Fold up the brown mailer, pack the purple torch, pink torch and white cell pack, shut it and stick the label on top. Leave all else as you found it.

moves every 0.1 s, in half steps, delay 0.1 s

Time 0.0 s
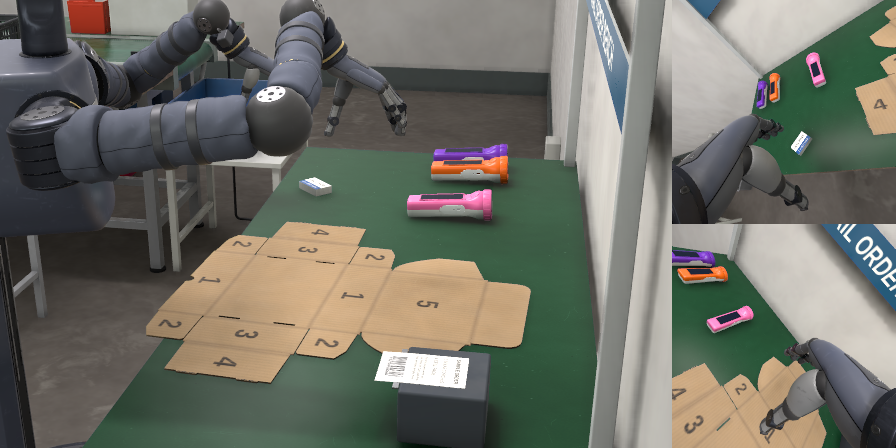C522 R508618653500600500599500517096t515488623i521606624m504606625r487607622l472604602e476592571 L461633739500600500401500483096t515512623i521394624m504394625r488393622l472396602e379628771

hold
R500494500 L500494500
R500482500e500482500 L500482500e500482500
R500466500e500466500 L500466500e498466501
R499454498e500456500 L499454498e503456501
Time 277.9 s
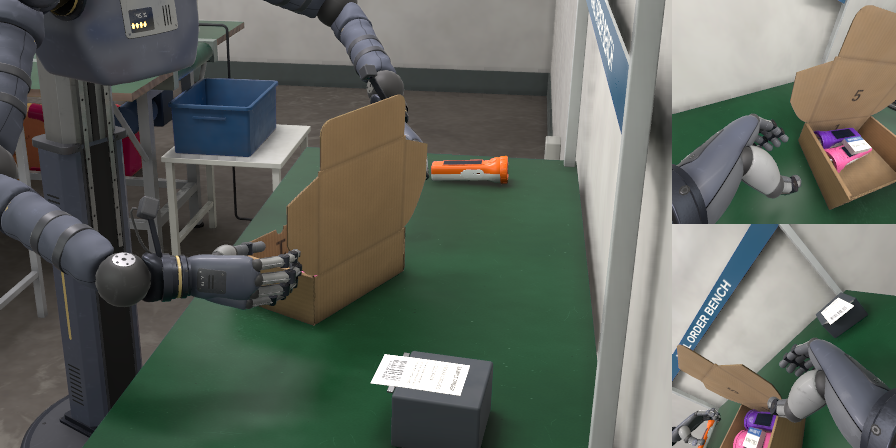C522 R474640572558509581581503441048t515515624i521578625m504578625r487579621l472581609e365617593 L520649676457569441419500559053t515487625i521419626m504419625r487419622l472416610e497589789

R501456502499502498500 L530474483478500517500t500493499i500505499m500503500r500501500l500502499
R500450500 L535470479473500521500t500501500i500501500m500502500l500501500
R500466500 L536468476470498524500
R500488500 L538466475470498524500
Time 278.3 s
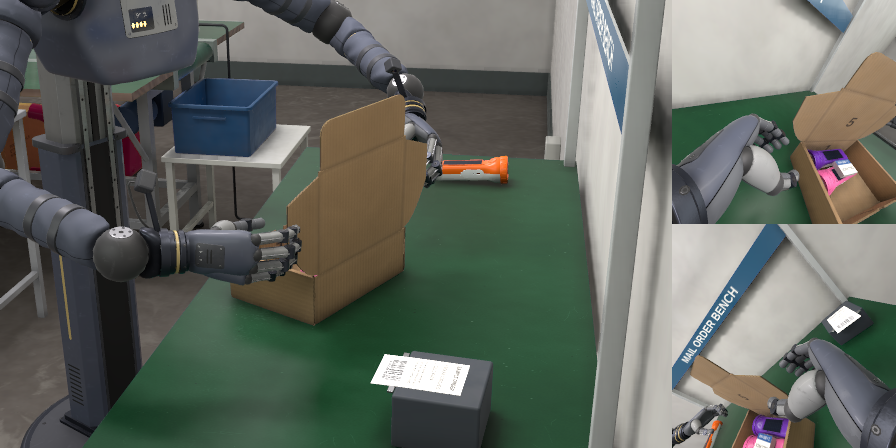C522 R474631572559509580580502441048t515515624i521578625m504578625r487579621l472581609e361614591 L527642671449551431419499559041t515480624i521425625m504423625r487422622l472420609e493599786

L538466475472500521500
L538468475472500521500
L537468473470498524500
L533470475472498523500
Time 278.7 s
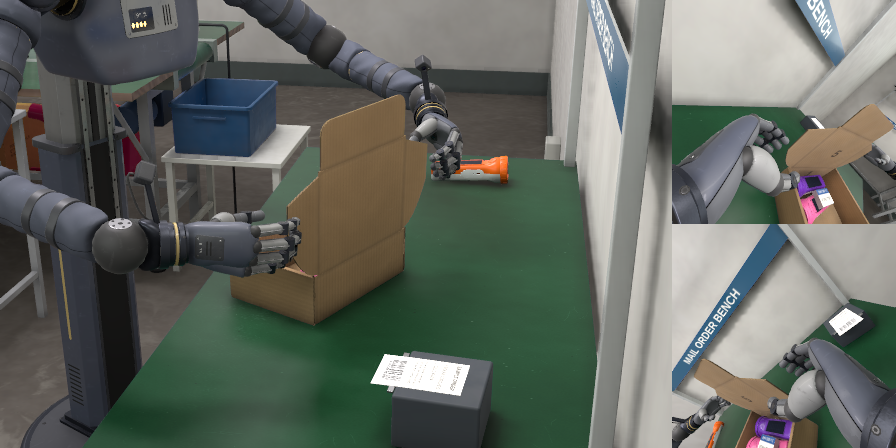C522 R474629572559509580580502441048t515515624i521578625m504578625r487579621l472581609e360614591 L535634666442525422420498559045t515483625i521423626m504423625r487422622l472420609e491610776

L522480483483500513500
L509494495495500504500
L500498500
L498500501
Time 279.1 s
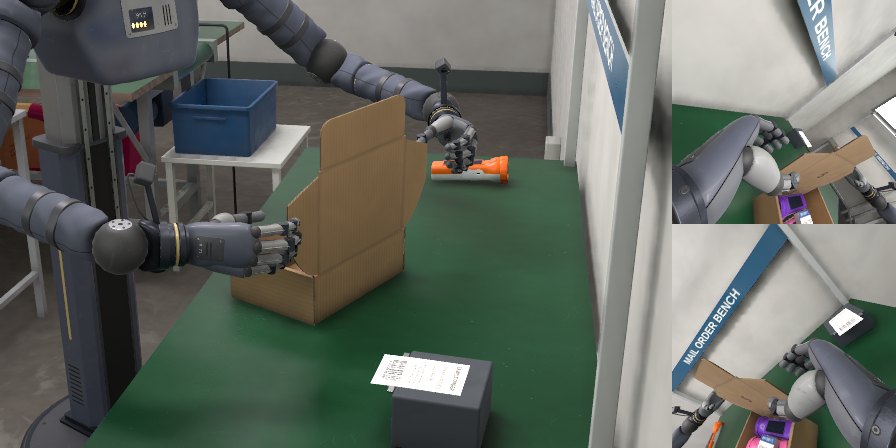C522 R474629572559509580580502441048t515515624i521578625m504578625r487579621l472581609e360614591 L540629662441509420420497559045t515483625i521423626m504423625r487422622l472420609e491614768

L498500501500500500500
L500500500
R505500509t500508500i500492500m500493500r500493500l500493500 L495500491t500492500i500509500m500507500r500508500l500507500
R514498527500504500500t500513500i500488500m500488500r500488500l500489500 L484500474499500498500t500488500i500513500m500512500r500512500l500511500e501502491
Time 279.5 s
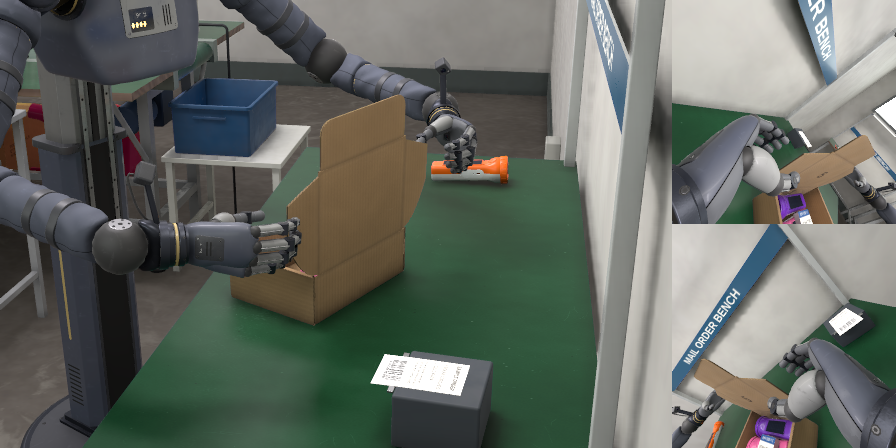C522 R474629572559509580580502441047t515515624i521578625m504578625r487579621l472581609e360614591 L540629662441508420419497559044t515483625i521423626m504423625r487423622l472421609e491614768

R522500541497506499500t500512500i500488500m500488500r500488500l500489500 L475500460499498498500t500488500i500514500m500512500r500512500l500511500e498506490
R527502543497508499500t500510500i500487500m500488500r500488500l500489500 L469500458499494498500t500488500i500507500m500512500r500512500l500512500e493510494
R528502541500512500500t500509500i500494500m500495500r500493500l500494500 L468502461502490499500t500496500i500507500m500505500r500505500l500505500
R528500541499514503500t500503500i500494500m500495500r500495500l501494500 L468502461502488499500t500496500m500505500r500505500l500506500
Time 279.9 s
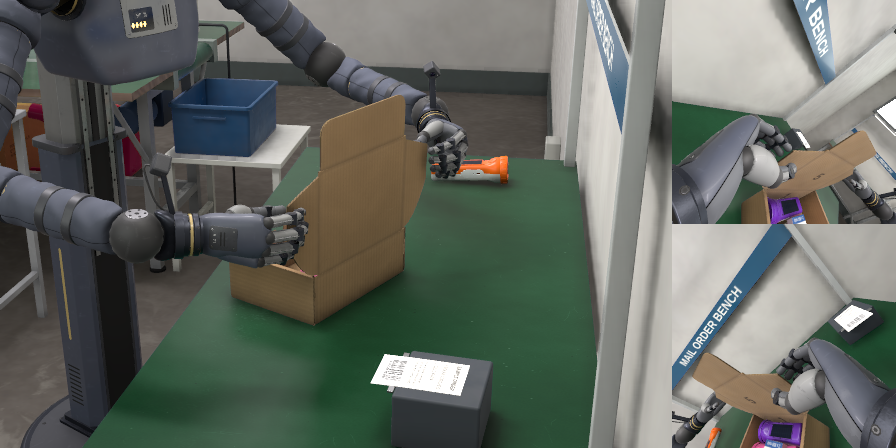C522 R480629582564509576576501435015t515531624i521561626m504562625r487562622l472565610e359617594 L533629652444509418417498556014t515468625i521438626m504439625r487439622l472436610e490616767

R525502538499518503500t500503500m500496500r500496500l501496500 L470502464502482499500t500497499i500504499m500501500
R518502532499524503500i500498499m500499499 L472502472502476499500t500491497i499505498m500503499
R510504526497530503500t500509498i500495498m500498499 L479502482504470499500t500498500i500500499m500501500
R506502521497534503500t500501500i500499500 L482502487504466499500
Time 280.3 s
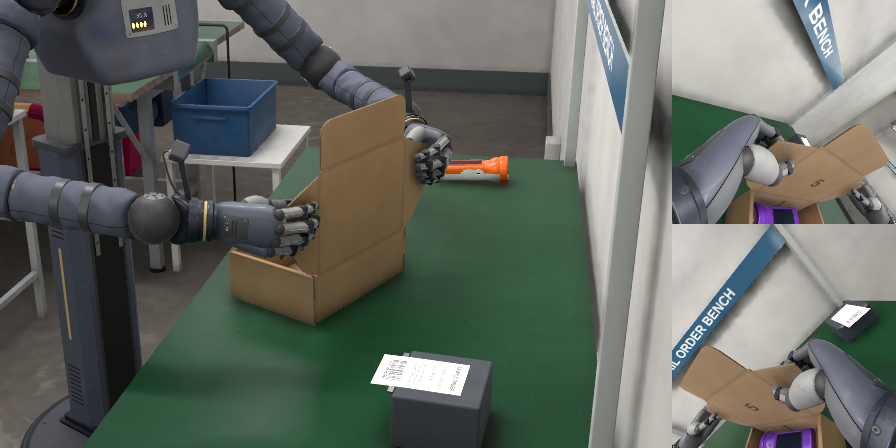C522 R485630588574511566566502425010t515534624i521558625m504559625r487559622l473562610e357618595 L529630646457511411410498543005t515462623i521444625m504441625r487441622l472439610e488617768

R502502516497536503500t500505499i500497500m500498500 L485502493504464499500i500498501
R498502511497538503500t501508497i500495499m500497500l500499499e494470472 L487502500504462499500e522472513
R495502508497538503500t500504499i500497499m500498500r500494500 L491504503504462499500
R493504509500538504500t500502499r500493500 L489504504506462498500l501500499
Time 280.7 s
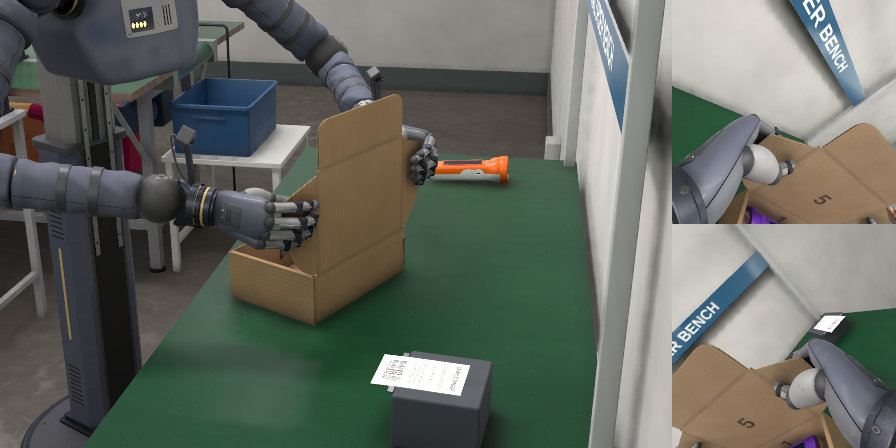C522 R485630590589515543543501410001t516539623i521554624m504557625r487558622l473561609e354612591 L526630645483514402402498517008t515465625i521442625m504441625r487441622l472439610e491613772

R495504508500538504500t499500500l500501500 L489504504506462500500
R495506508500536504500t499500500i500501500r500499499 L490506502505462502500
R495508510500536506500t499500500i500501501r501497499 L490506502504462500500
R498508511500538506500t499500500i500501501m500501501r501498499 L489504500504462500500t499499499
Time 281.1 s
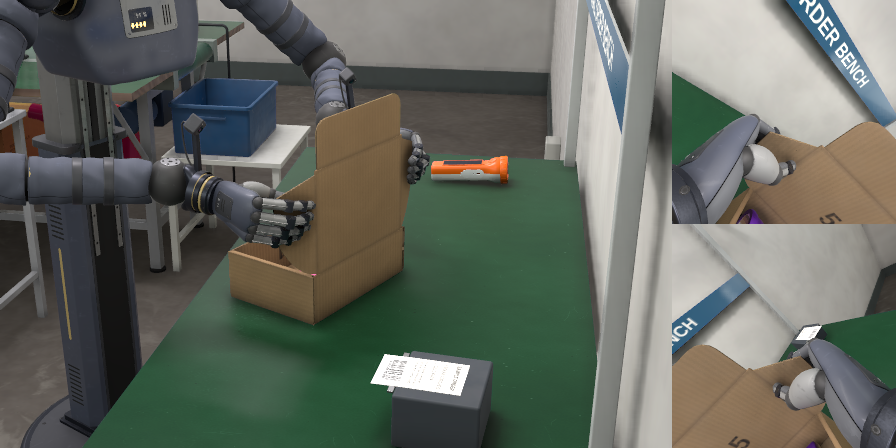C522 R484631591597518514514501401004t516536624i521555625m504556625r487555622l473562609e357616594 L525631646514518403401498486009t516466625i521442626m504441625r487441622l474438609e489617767

R498506511500538504500t499500500r500499499l499501500 L489506500505462502500t498498499l499501500
R498506511500536504500t499500500r500499499 L489506500505464502500
R490504514501530504500 L485504506503470501500t498497499
R480504516501518502500r500499500 L480502516501482502500l498502500
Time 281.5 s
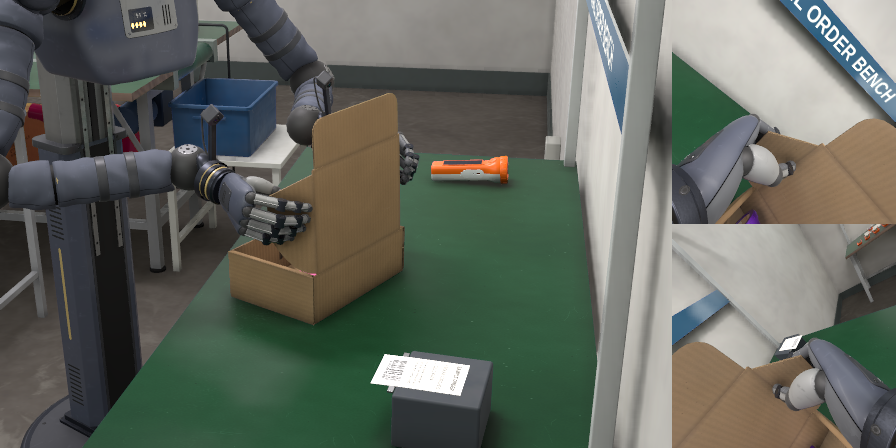C522 R483632593597522489488501401006t516535624i521555625m504557626r487556622l472564609e363624602 L522632646537521410408498461010t515466625i521442626m504441625r487441622l473438609e482625759

R473502521500508500500l501500500 L474500522500490500500t499496499
R472500528t499501500i500501500r500498499 L467500521500496500500
R478498527 L469500514t499495499
Rl500501500 L482498504l500503500
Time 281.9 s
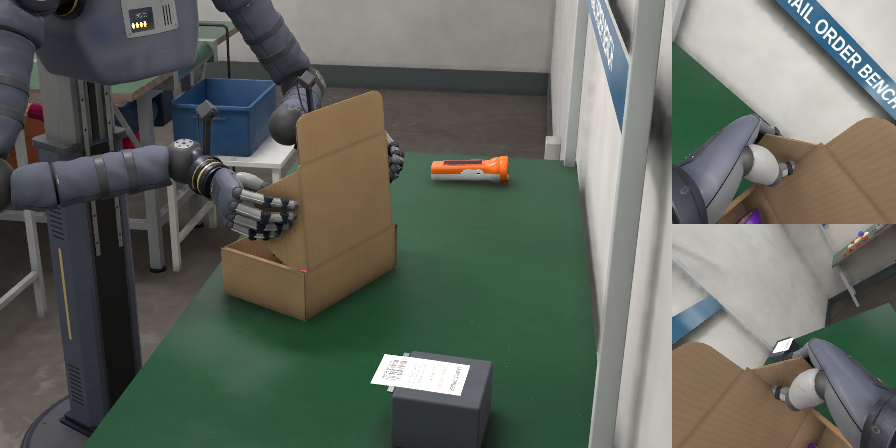C522 R477632598597522485485501401007t515534624i521556625m504557626r487556622l473565609e361626604 L517632650541522411409498458008t515465624i521442626m504441625r487441622l472438609e479627760

R500500504
R503500501 Lt500499500
Rr501498499 Lt501500500
R495500504498500501500t500499500i500501500m500502500r501500500l500501500 L496500506499500498500t501509500i500493500m500493500r500492500l500498500
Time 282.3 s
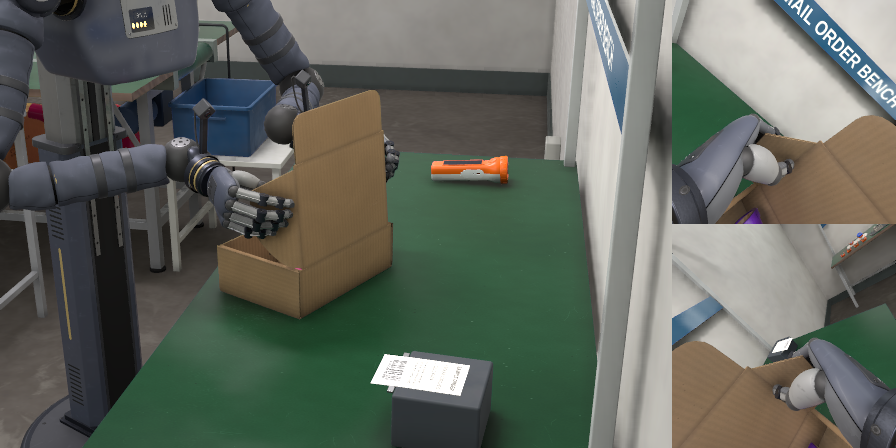C522 R477632599596522485485501401007t515534624i521556625m504557626r487556622l472566609e360626605 L516632651541522411409498458006t514463624i521442626m504441625r487441622l471438610e478627761

R479502506494502502500t500493500i500509501m500509500r500504500l500505500 L493504522502500495500t501519500i500484500m500488500r501488500l502486500
R466504506492502501500t500485500i500515501m500512500r499517501l500509501 L489504534504500492500t500522500i500483500m500483500r501484500l502482499
R460504506490502502500t500484500i500518500m500515500r500521499l500508500 L489502540503500490500t500514500i500487500m500486500r500487500l502484499
R458504503490500502500i500514499m500514500l500507500e467486491 L492504541503502490500l502489498
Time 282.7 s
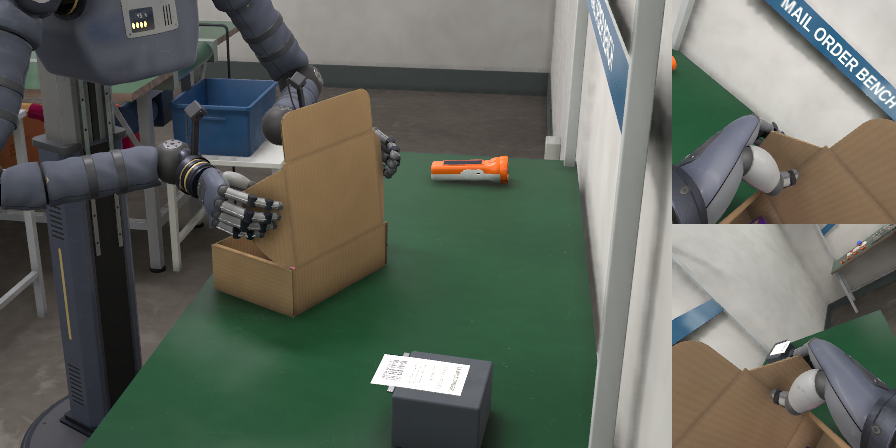C522 R471633600596522484484496401028t515524625i521567626m504567625r487567623l472573610e356626605 L514633656542522412409503458041t515482624i521426626m504427626r488427622l473423609e477626765

R460502496492500501500m500509500r501508499l500508499e467482487 L498504541504502492500t500501500l501493499
R461504487r500503500l500508499 L505502543r500499500l499499500
R461502480l500504500 L509502546l499503501
R461500474l500500501 L515500546l498504501e513466542
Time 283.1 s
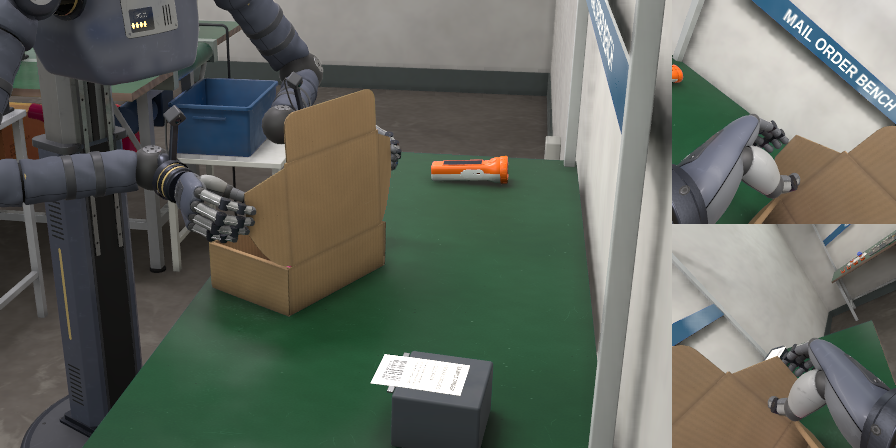C522 R462634598596522482484491402047t515516625i521578625m504578626r488579622l472583609e349622603 L514634665542522412409508459048t515485624i521422626m504421625r488421622l474416608e477622774

R460500468l500498500 L521500545
R468500459l500498500 L532500541
R479500450 L542500533
R497500446499502498500 L552498519
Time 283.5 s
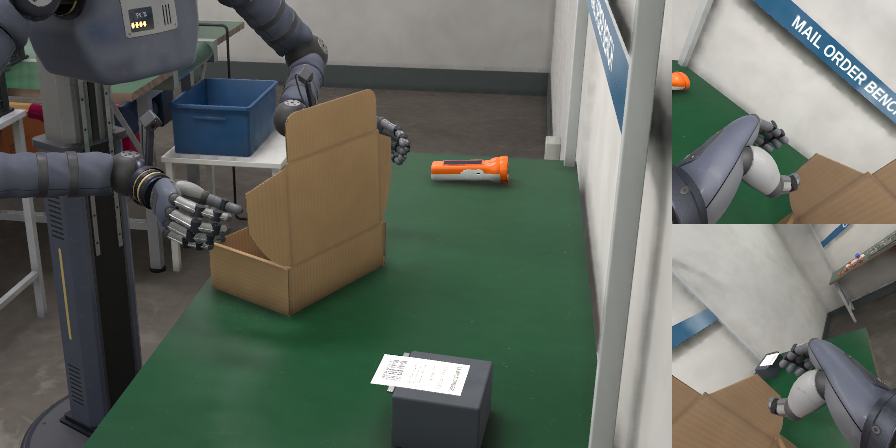C522 R454634589596522483484491402048t515515625i521578625m504578626r487579622l472581609e339613598 L521634676542522412409508459048t515485624i521422626m504421625r488421622l472419609e481612785

R518496444 L557498498
R524496457 L549496488
R515498477 L524498491
L506498498
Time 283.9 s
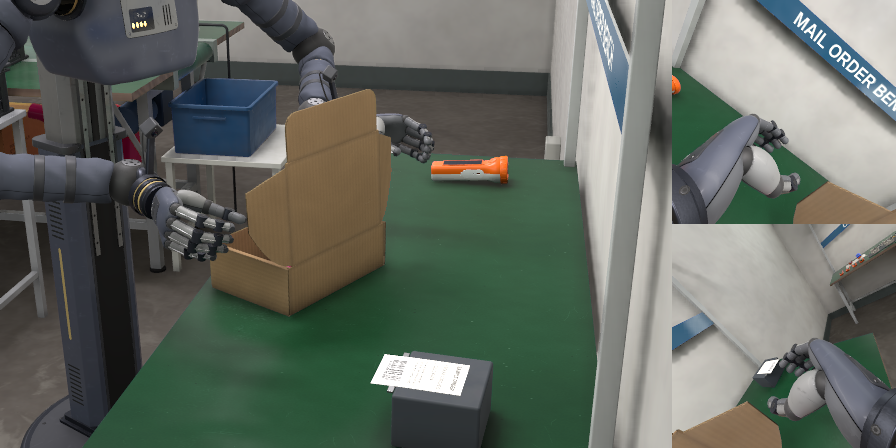C522 R458633580596521482483491402048t515515625i521578625m504578626r487579622l472581609e341612595 L531633675542522412409508459048t515485624i521422626m504421625r488421622l472419609e484611784

hold
L499498503499500498500
R501500502
hold
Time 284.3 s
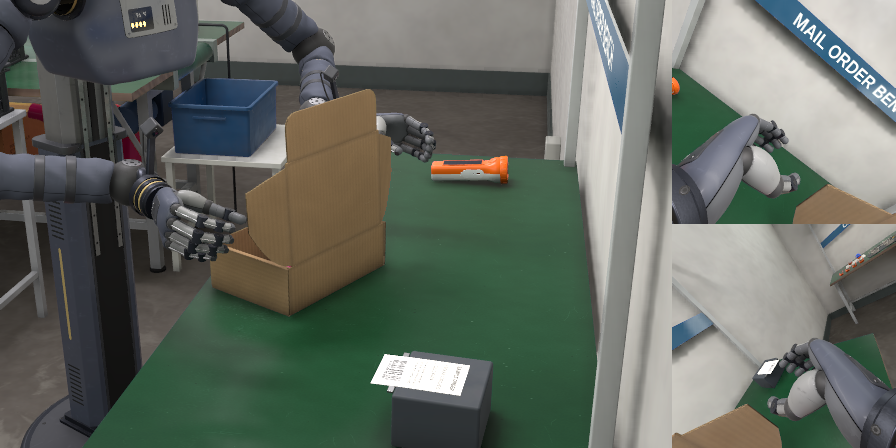C522 R458633580596521482483491402048t515515625i521578625m504578626r487579622l472581609e341612595 L531633675542521412409509459048t515485624i521422626m504421625r488421622l472419609e484611784

R506500504503500501500 L500500489499500503500
R516498515506502500500 L503498469498502507500
R518498525508504497500 L497498463496504508500
R504500533e510514509 L480500480
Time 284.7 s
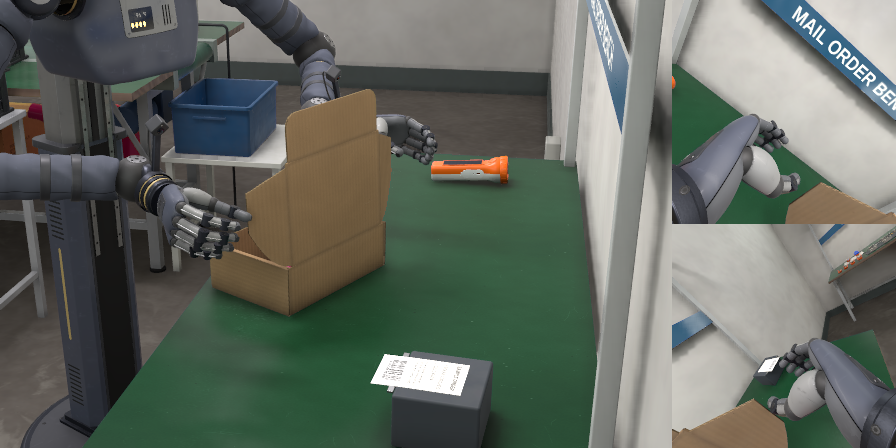C522 R460633582596522481482494402047t515516625i521578625m504578626r487579622l472581609e343614596 L531633671540521411409505460048t515485624i521422626m504421625r488421622l472419609e484612781

R491500540 L464502496
R491500544t500496500 L453502500
R497500544500498500500t500495500 L452502497
R502502540501496502500t500494500 L456502491500502500500t500504501
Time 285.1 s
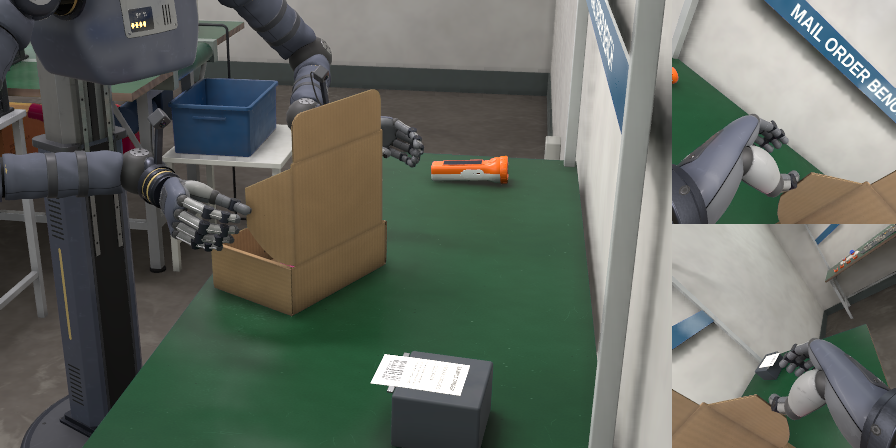C522 R459633591596521481482495402044t515519624i521578625m504578626r487579622l472581609e344617600 L522633669540521411408504460045t515482624i521422626m504421625r488421622l472419609e481616780

R508500533500488504500t500493500 L465500485503508501500e501502497
R513496525500476504500 L474498482505520502500t500505501
R516494515500468506500t500495500 L484494480507530502500t500505500
R518492508500464506500t500495500 L493494481506534500500
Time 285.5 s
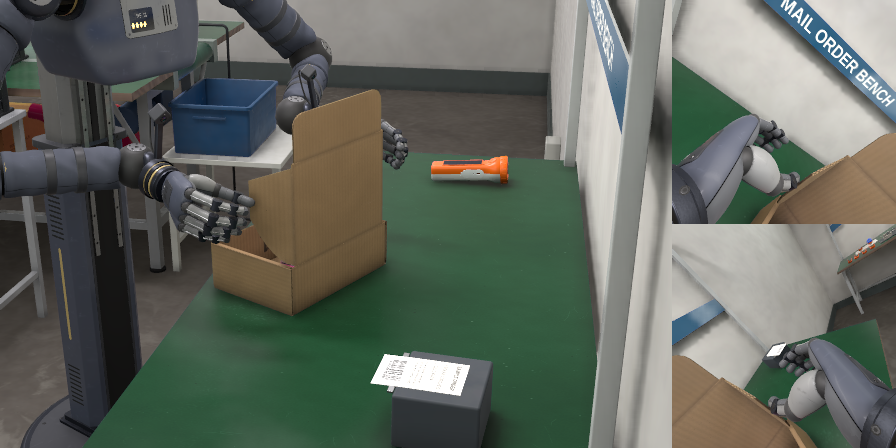C522 R461633597597524493494495400047t514516624i521578625m504578626r487579622l472581609e343616598 L516633666530524408405504470047t515484625i521422626m504421625r488421622l472419609e482615780

R517492505500464506500t501496500 L496492482506536500500
R515492505498464507500 L498492484507536502500
R517492505498464507500 L500490483507536502500
R517492505498466507500 L499492481506538500500
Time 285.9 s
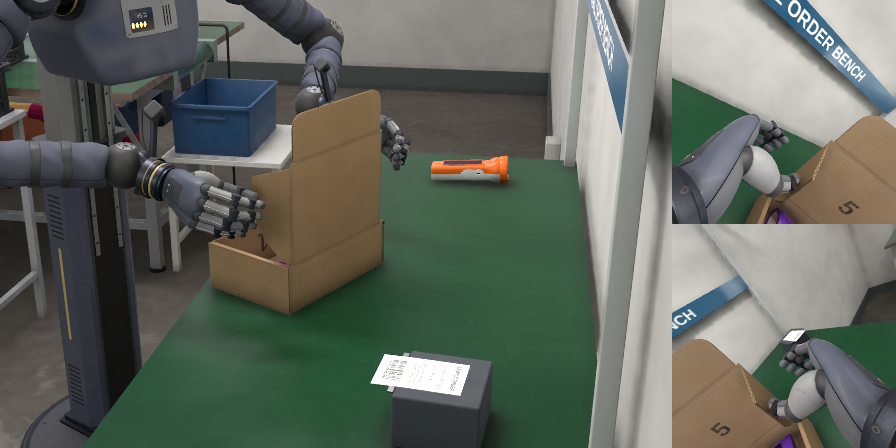C522 R465631600593530523525495403049t514514624i521578625m504578626r487579622l472581609e340604589 L514631662501529404400504501048t514485624i521422626m504421625r488421622l472419609e490603785

R517492506498466507500t502498501 L499492481508538499500t502503500
R519492506498464507500t502499501 L497492482508536499500
R519492506496464508500t503499501 L497492480508536499500
R518492508496466506500t503500500 L496492478508536499500
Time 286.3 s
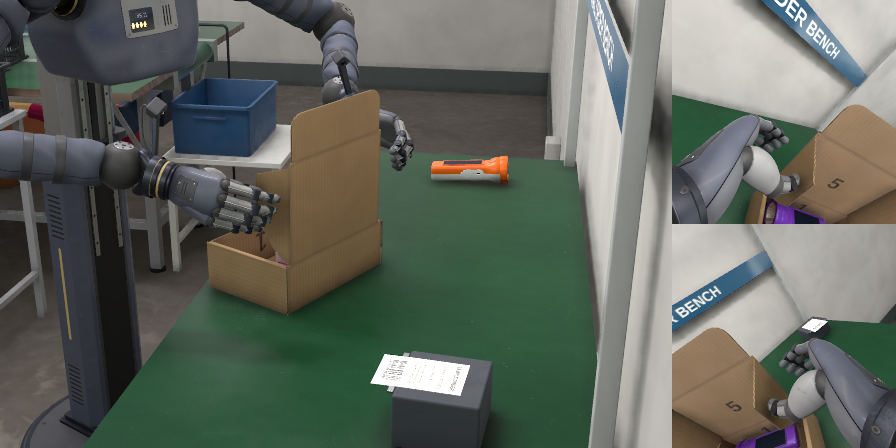C522 R468630601583535543547495412050t514513625i521578625m504578626r487579622l472581609e341598585 L513630658477534409403505526049t514486624i521422626m504421625r488421622l472419609e495597785

R521492509498466505500t503500500e528464472 L496490478506536498500t503501500
R521494511496464506500e535458468 L494492477506536498500e537464473
R523492515496466506500t502500500e540460470 L490494474506534498500e541462466
R525494521496470506500t502500500e544468475 L486494469507530495500
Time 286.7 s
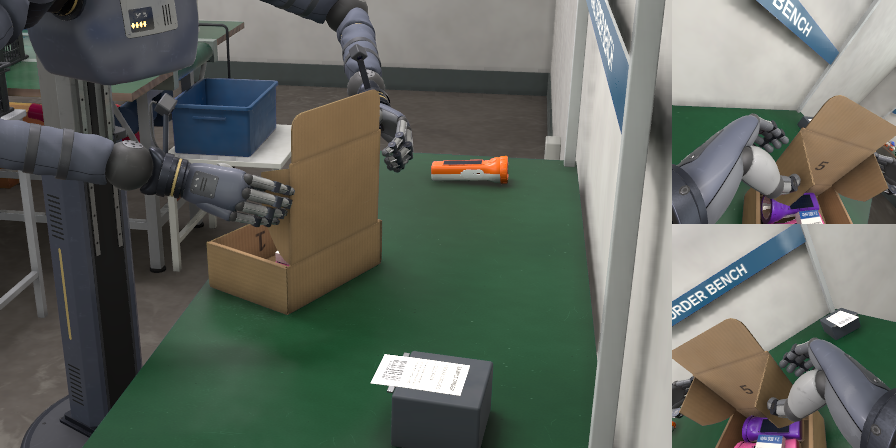C522 R472629604568540562569495428049t515514625i521578625m504578626r487579622l472581609e347591578 L511628653454539420414504551050t514487624i521422626m504421625r488421622l472419609e502590781

R523496521497478503500t502501500e541478483 L483496472505522496500t503499501
R511498513 L491498486502510499500
hold
Rt502501500 Lt502499500
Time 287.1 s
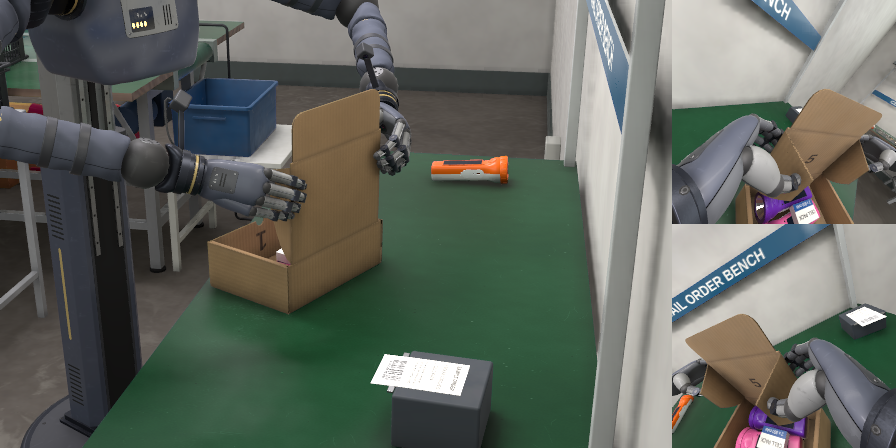C522 R475628608558542570578495438049t515515624i521579625m504578626r487579622l472581609e354586575 L509628649444542428422504563049t516486625i521422626m504421625r488421622l472419609e507586775

hold
R505500502t500505500i500495500m500495500r500495500l500495500 L499500496t500495500i500505500m500505500r500505500l501505500
R514498508501498504500 L499498492503498501500
R520498514504498505500i500501500m500498500r500495500l500495500 L498498488504498505500t499495500i500505500m500505500r500505500l500505500
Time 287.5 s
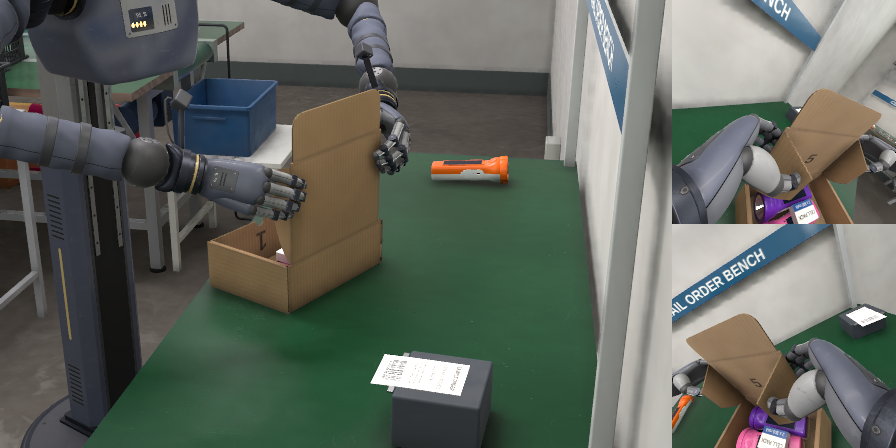C522 R476628608558542570578496438046t515515625i521577625m504576626r487576622l472578609e354586575 L508628649445542428422504562045t515484625i521424626m504424625r488424622l473422609e507586774

R523498515503498503500t500505500i500502500m500501500r500495500l500495500 L497498486504498505500t500500499i500500499m500505500r500506500l500504500
R522500513503498503500t501502500i500499500m500498500 L495500487503498503500i500499500m500505500r500506500l500505500
R519500510501500504500t502506499i500494500m500497499r500497500 L496500489501498504500t501501500m500506500r500506500l500505500
R514500508501500502500t502505499i500495500 L497500491t502491500i500504500m500500499r500501500
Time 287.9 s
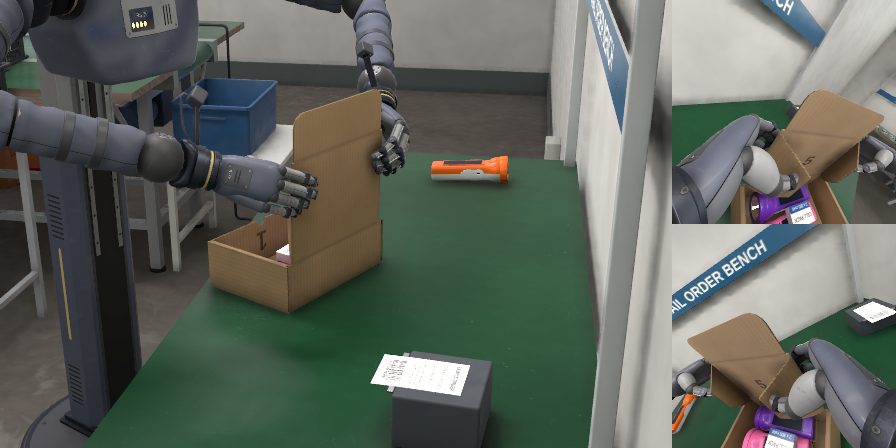C522 R480628611555542572579500439041t514519624i521577625m504575626r487571622l472573609e361583573 L508628646444542428421500561041t513484624i521425625m504430626r487430622l473428609e511582771

R510498505t502506499i500495499m500497499r500498500l500498500 L498500490t502490499m500499499r500502499
R510498503t501505500i500497500m500497500r500497500l500497500e518490496 L500500489i500505499m500500499r500502499l500502500
R511500502t501504500i500497500m500497500r500499500 L500500489t502493499i500504500m500502500r500502499l500502500
R509500501t501506499i500496500m500497500r500498500l500497500 L501498491t502493499m500503500r500501500l500502500
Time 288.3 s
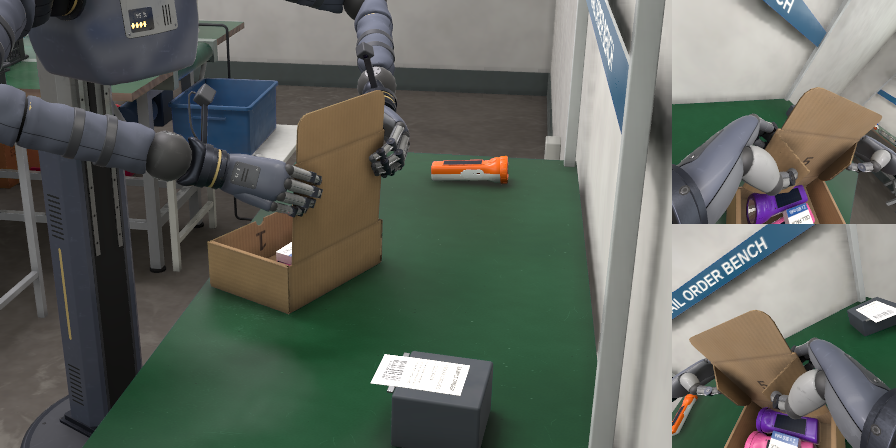C522 R483627612555542572579500439031t514524624i521571625m504571625r487569622l473570609e365581572 L508628644444542428421499561032t514477624i521430625m504430625r487432621l472431609e512582769

Rt501507499i500495500m500496500l500497500 Lt502493499i500504500m500503500l500502500
Rt501507499i500495499l500497500 Lt501491499i500505499m500503500r500501500l500502500
Rt501508499i500495499m500496500r500498499 Lt501491498i500506498m500504499l500502500
Rt501509498i500494499m500496499l500497500 L498500501t501490498i500507498m500505499r500501500l500502500
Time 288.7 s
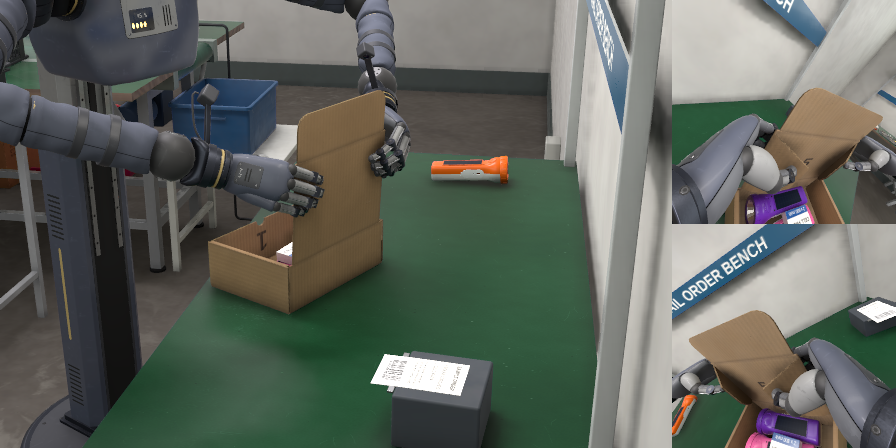C522 R484628612555542572579500439024t515528623i521568625m504567625r487568622l473567609e366581572 L508628643444542428421499561025t514473623i521432625m504433625r487433621l472433609e512581767

Rt501509498i500494499m500495499 Lt501490498i500507499m500505499r500501500l500503500
Rt501509498i500494499m500495499l500497500 Lr500501500
Ri499495499 Li500505499m500504499r500501500
Rt501507498i499495499m500496499l500498500 Lt500493498i500506498m501505499r500501500l500502500
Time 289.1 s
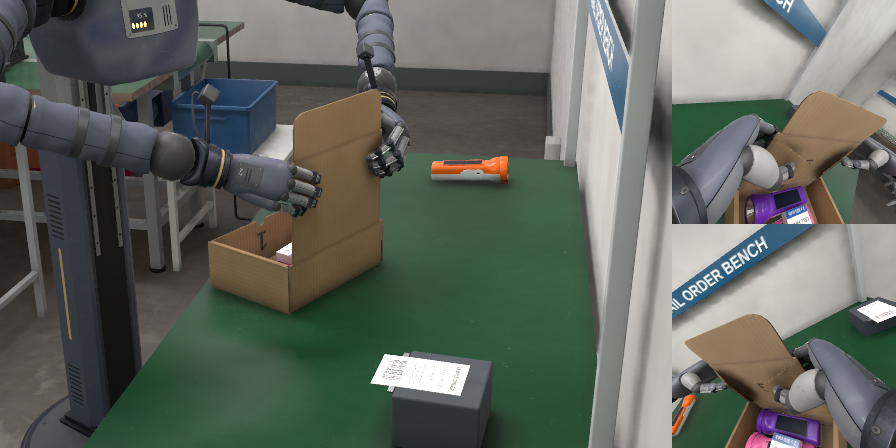C522 R484628612555542572579500439014t515534623i521563624m504563624r487566621l473564609e366581572 L508628643444542428421499561016t515468623i521437625m504436624r487434621l472436609e512581767

Ri500495499m501496499l500498500 Lr500501500l500502500
Rt500506498l500498500 Li500505499r500501500l500502500
Rl500498500 Lt500494499r500501500
Rt500506499m500497500 Lt500494499r500501500l501501500
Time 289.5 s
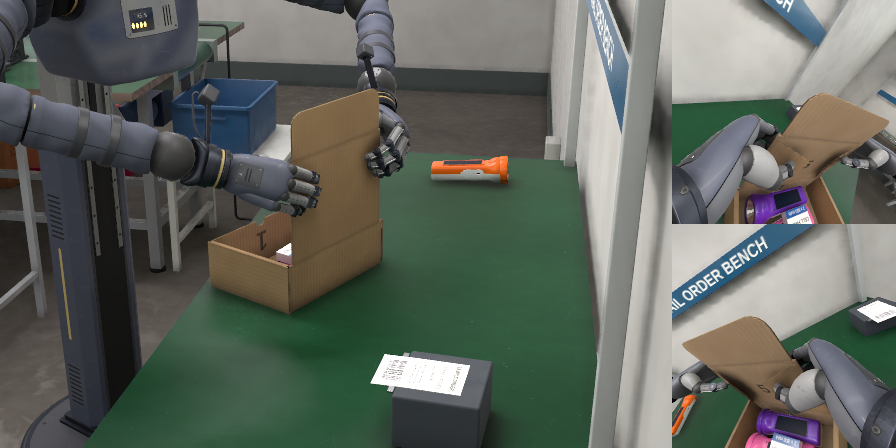C522 R484628612555542572579500439009t515536622i521560624m505561624r487566621l473561609e366581572 L508628643444542428421499561011t515466622i521439624m505439624r487435621l472438609e512582767

Ri500497500l500499500 Li500504499m500503499r500501500l501502500
Ri500496499l500499500 Lt500494498m500504499r500501500
Rt499505499i499495499m500496499l500498500 Lt500494498i500504499r500501500l500502500
Rt499506499m500496499l500498500 Lr500501500
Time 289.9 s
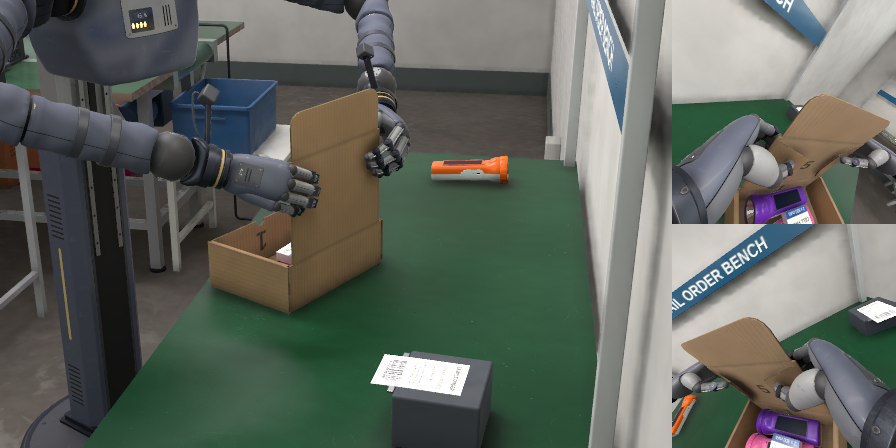C522 R484628612555542572579500439006t515538622i521559624m504560625r487566621l473560609e366581572 L508628643444542428421499561008t515464623i521441624m505441624r487436621l473440609e512582767

Rt499506498m500496499l500498500 L499498503
Rt500507498i500495499m500496499l500498500 Lt499494499i500503500r500501500l500501500
Rt500508498m500495499l500498500
Rt500509497m500495498 Li499504499m500503499r500501500l500501500
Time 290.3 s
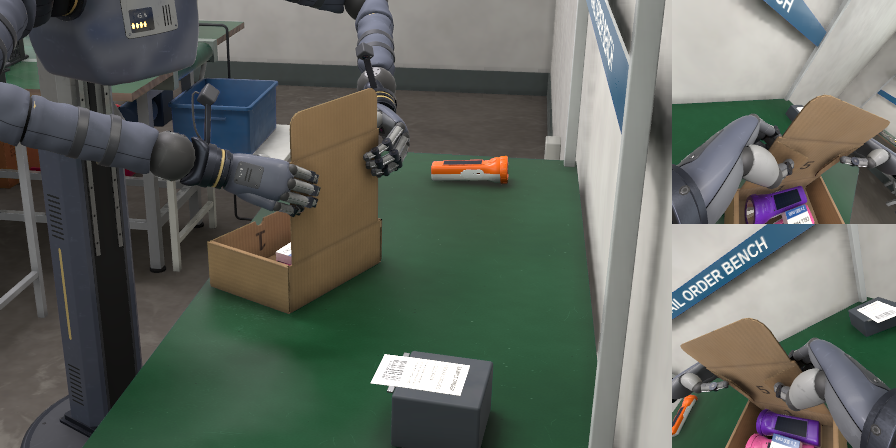C522 R484627612555542572579500439005t515537623i521558624m504558625r487566621l472558609e366581572 L508628643444542428421499561007t515463623i521442624m505441624r487437621l472441609e512581768

Rt500511496i500494498 Lt500493498i499505498m500504499r500501500l500502500
Rt500513495m500495498r500499500l501498499
R498500501501500502500t500511496m500496498 Lt500495498i500504499
R496500501t500504498i500498499m500498499l500499500 L497498503t500498500i500501500m500501500l501500500
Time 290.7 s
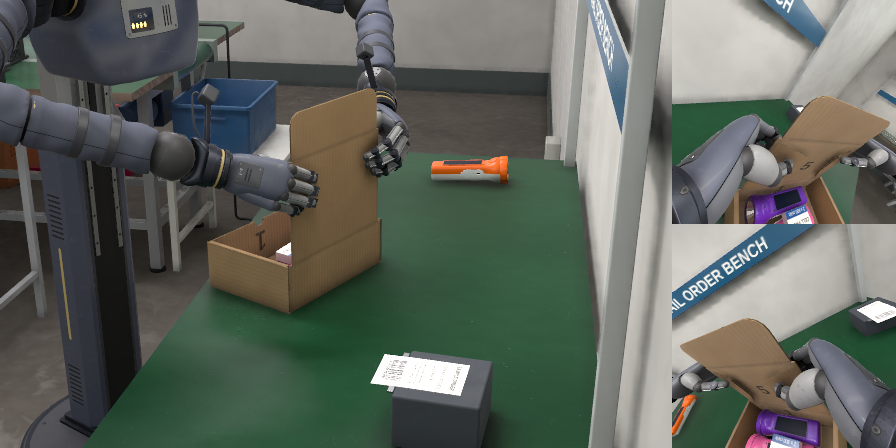C522 R484627612555542572579500439005t515538623i521558625m504558625r487565621l473558609e366580572 L508628643444542428421499561005t514463623i520443624m504442624r487438621l472442610e512581768

R492500503t500499500i500501500m500501500r500501500l500501500 L496498506t500501500i500499500m500499500r500499500l500498500
R490500502t500498500i500502500m500502500r500503500l500502500 L495500508t500502500i500497500m500497500r500497500
R491500503t500497500i500504500m500503500r500505500l500503500 L495500508t500503500i500496500m500496500r500496500l500496500
R491500503t500496500i500504500m500504500r500505500l500503500 L495500508t500503500i500496500m500496500r500495500l500498500
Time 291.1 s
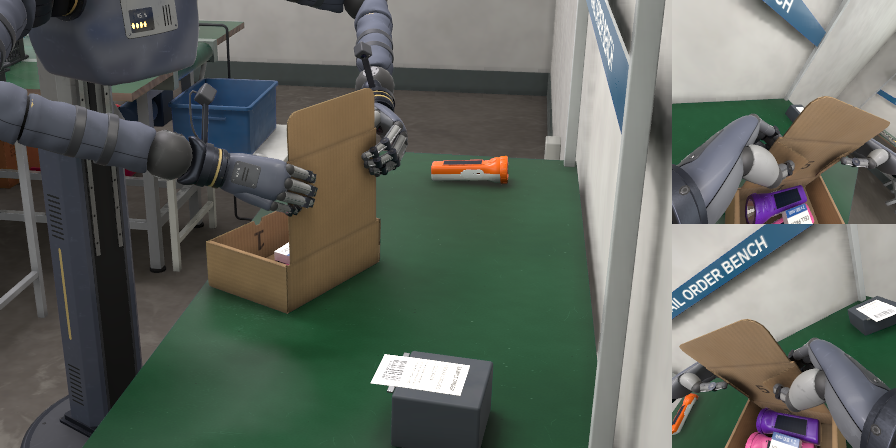C522 R482627612555542572579501439010t515534623i521560625m504560625r487567621l472560610e365580571 L507628645444542428421499561011t514466623i521440624m504439624r487436621l472440610e512581768

R492500503t500488500i500512500m500509499r500511500l501514500 L496500508t501512500i500487500m500488500r500490500l500486500
R492500503t500477500i500520500m501522499r500517501l500524499 L494500507t501523500i500479501m500479500r500482500l501475499
R493500505t501467499i500525500m501530498r500519502l499530497 L494500507t502534499i500474501m500478501r500476500l499469496
R493500505t502464498i500522501m501529499r500524501l500522496 L494500507t502538497i500474500m500478501r500481501l499475495
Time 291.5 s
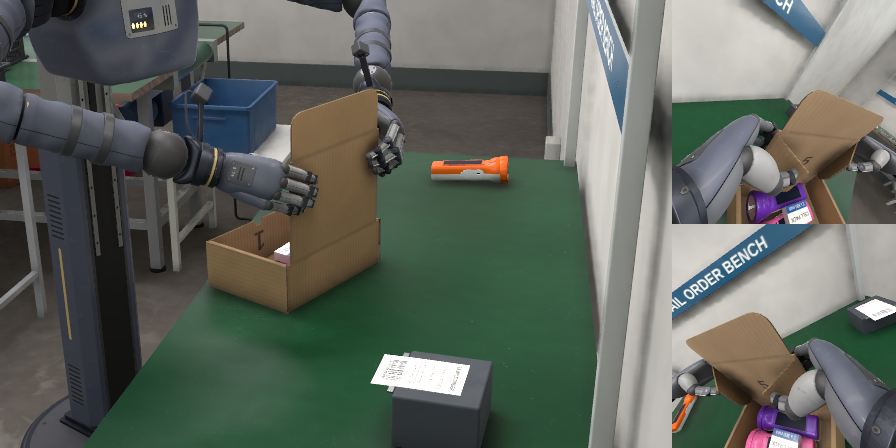C522 R481628613555542572579501439045t514517624i521577625m504577625r487583622l473580610e364580572 L506627646444542428421499561046t515484624i521422625m504422625r487421622l472419610e511581770

R492498503t502464494i500525499m500523500r501520498l500517494 L496500506t502538492i500479499m500478500r500475500l500482493
R492500503t501481496i500516499r500517497 L496500506t501521495m500481500r500484500
R494500502t499498500i500507499 L496500506t499500501r500490499
R494500502t498505502i500502499r500503500l500502499 L496500506t498490504i500497499
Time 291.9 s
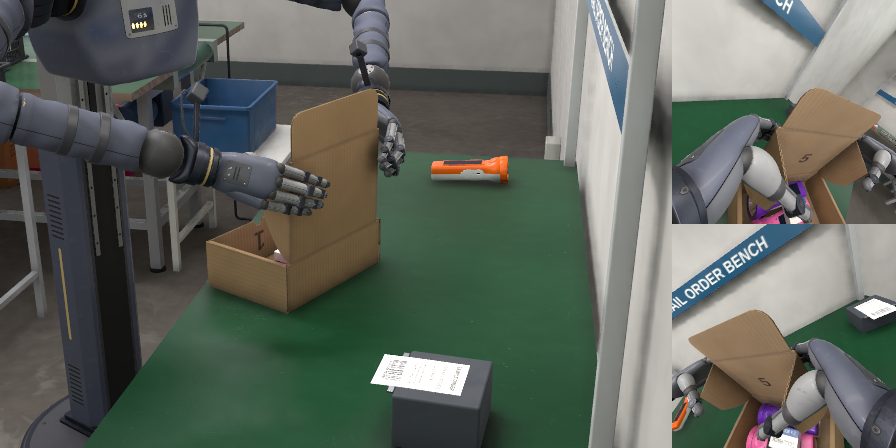C522 R479628614555542572579501439096t517481620i521604625m505605625r488607621l472601604e363580572 L505627647444542428421499561096t517523619i521397625m504396626r487394622l472397603e511581771

R494498502t499507503r500498501 L496500506l500499500
R494498502l500501500 L498500505t499494502
R494500500t500504501l500501500 L498500505
R494500500t500502500l500502499 L498500505t500499500
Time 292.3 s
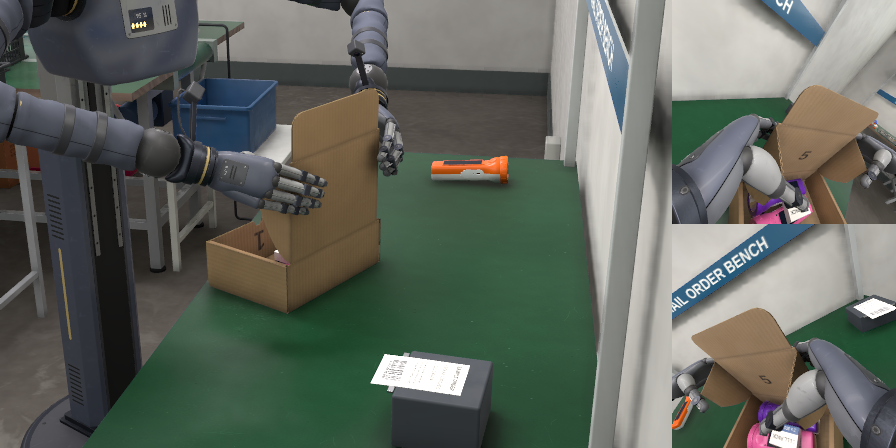C522 R478627614555542572579501439096t515487623i521606624m504606625r488607621l472603603e362579572 L504628649444542428421499561096t515513623i521395624m504394626r487393622l472395602e510581773

R494500502t499500500 L498500505
R494500500t500499500 L498500505
R493500498t500499500 L498500505
R495500498 L500498506
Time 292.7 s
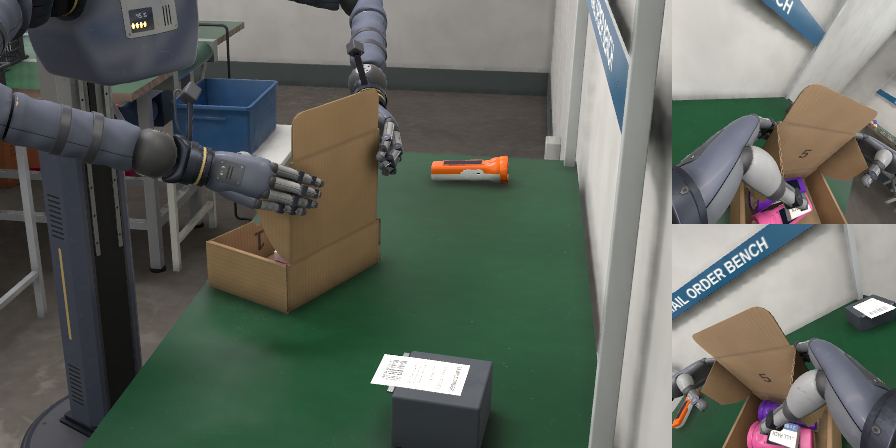C522 R476627614555542572579501439096t515488623i521606624m504606625r488607621l472605602e360580572 L504628650444542428421499561096t515512623i521395624m504394626r487393622l472395602e510581774

R495500498 L503498508
R494500496 L503500508
R494500496 L502500506
R494500496 L502500506
